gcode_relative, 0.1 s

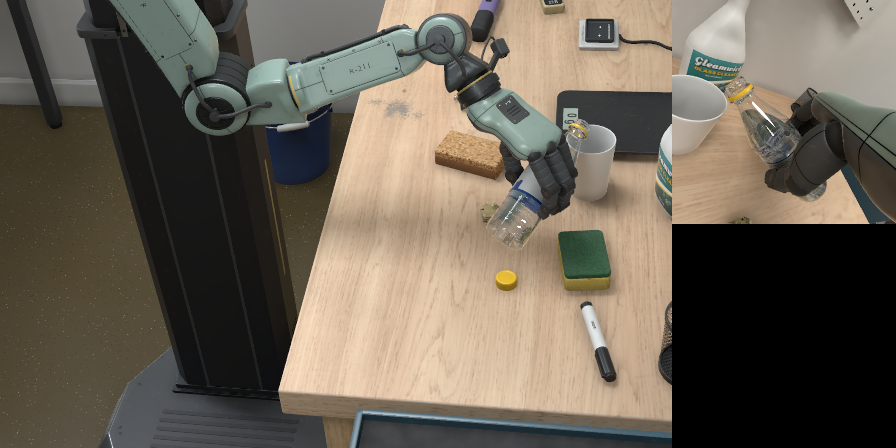R 101 610 92, 12 13 -98, 58 80 17, 50, tips 21 22 149, 27 89 150, 5 93 150, -16 92 145. Camera 1369 639 1153, -73 -19 -66, -17 98 -10

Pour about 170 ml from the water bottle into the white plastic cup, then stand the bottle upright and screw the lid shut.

G91 G1 X0.0 Y0.0 Z0.0 A0.0 B0.0 C0.0 S35.3
